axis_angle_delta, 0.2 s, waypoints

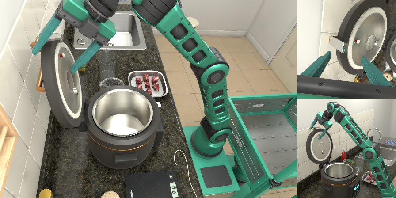R 918 -3 539, 64 6 -77, -77 -6 -64, 95. Camera 795 484 925, -19 -64 -74, -98 16 12

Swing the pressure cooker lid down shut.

position: 1.3 0.0 -2.4; rotation: 0.08 -0.99 0.15 0.2
